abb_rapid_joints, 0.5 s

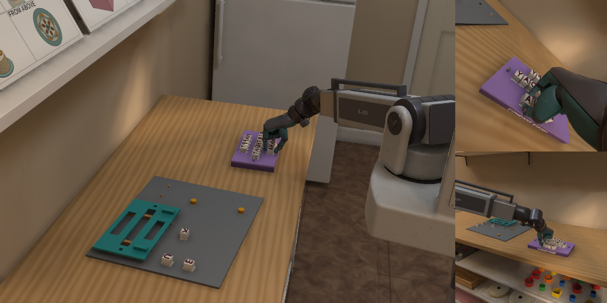R joints 48 73 81 42 -56 -77, 527 -365 844, 8 1 -100, 98 16 8, 4, tips 15 30 122, 15 66 123, 7 33 70, -8 29 64, -18 31 56. Torso joints 699. Base. Camera 37 1384 1753, 31 -83 -46, -93 -37 5
MoveAbsJ [48.4,73.0,81.1,42.3,-56.3,-76.9], vmax, fine, tool0;
g_MoveTo 4.1;
Set_thumb [14.8,30.2,121.8];
Set_index [15.4,65.7,122.5];
Set_middle [7.0,32.8,70.1];
Set_ring [-7.9,28.8,64.0];
Set_little [-18.0,30.7,56.5];
Set_torso [699.2];
Set_base [0.0,0.0,0.0];

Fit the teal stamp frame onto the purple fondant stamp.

MoveAbsJ [48.5,74.1,78.6,42.0,-57.5,-75.9], vmax, fine, tool0;
g_MoveTo 11.4;
Set_thumb [15.2,24.6,121.7];
Set_index [15.4,70.5,122.5];
Set_middle [7.0,33.3,72.5];
Set_ring [-7.5,29.5,66.7];
Set_little [-17.1,30.3,58.4];
Set_base [0.1,0.0,0.0];
